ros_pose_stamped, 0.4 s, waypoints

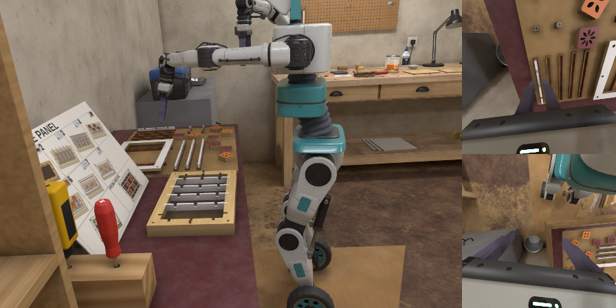R 310 -209 281, 0 0 -100, 0 100 0, 128. L 655 45 67, 23 6 -97, -25 97 0, 22. Base. Camera -19 1447 450, 23 -91 -35, -97 -23 -5
right_pose: {position: {x: 0.3099, y: -0.2086, z: 0.2812}, orientation: {x: 0.000, y: 1.000, z: 0.000, w: 0.000}}
right_gripper: {position: 0.1280}
left_pose: {position: {x: 0.6552, y: 0.0447, z: 0.0672}, orientation: {x: -0.126, y: 0.985, z: 0.017, w: 0.116}}
left_gripper: {position: 0.0224}
base: {forward: 0.0000, left: 0.0000, turn_left: 0.000}

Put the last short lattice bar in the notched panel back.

right_pose: {position: {x: 0.3097, y: -0.2080, z: 0.2812}, orientation: {x: 0.000, y: 1.000, z: 0.000, w: 0.000}}
left_pose: {position: {x: 0.6571, y: 0.0442, z: 0.0294}, orientation: {x: -0.125, y: 0.985, z: 0.015, w: 0.121}}
